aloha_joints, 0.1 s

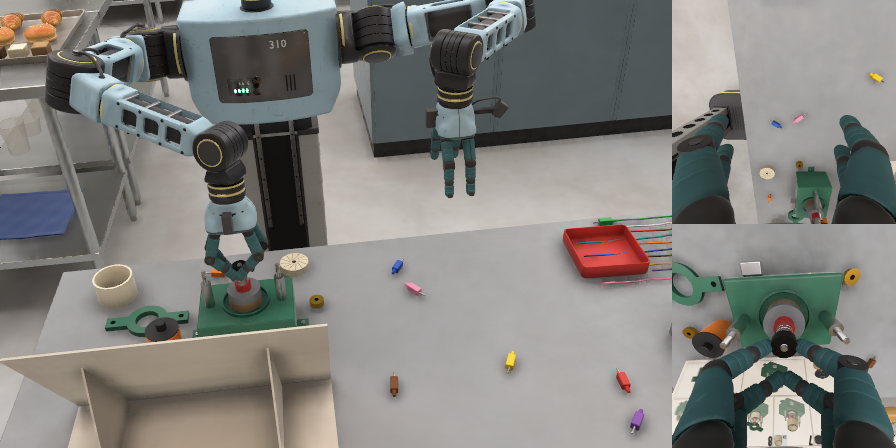R joints 105 21 -109 86 -84 73 156, 538 -60 156, 17 -1 -98, 3 100 0, 21, tips 19 -18 130, 19 18 130, -19 5 125, -19 -6 125. L joints 135 75 -124 115 -76 94 38, 409 331 236, 0 0 -100, 100 0 0, 112, tips 19 66 131, 19 -66 131, -19 -66 131, -19 66 131. Torso joints 687. Base. Camera 1477 76 885, -82 3 -57, 8 99 -6
[2.349, 1.300, -2.167, 2.012, -1.330, 1.633, 0.659, 1.00, 0.019, 0.066, 0.131, 0.019, -0.066, 0.131, -0.019, -0.066, 0.131, -0.019, 0.066, 0.131, 1.829, 0.361, -1.910, 1.502, -1.473, 1.274, 2.714, 0.18, 0.019, -0.018, 0.130, 0.019, 0.018, 0.130, -0.019, 0.005, 0.125, -0.019, -0.006, 0.125, 0.687, 0.000, 0.000, 0.000]

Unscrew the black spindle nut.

[2.349, 1.301, -2.167, 2.012, -1.330, 1.633, 0.658, 1.00, 0.019, 0.066, 0.131, 0.019, -0.066, 0.131, -0.019, -0.066, 0.131, -0.019, 0.066, 0.131, 1.826, 0.363, -1.905, 1.502, -1.473, 1.272, 2.670, 0.05, 0.019, -0.006, 0.126, 0.019, 0.000, 0.123, -0.019, 0.001, 0.124, -0.019, -0.002, 0.124, 0.687, 0.000, 0.000, 0.000]
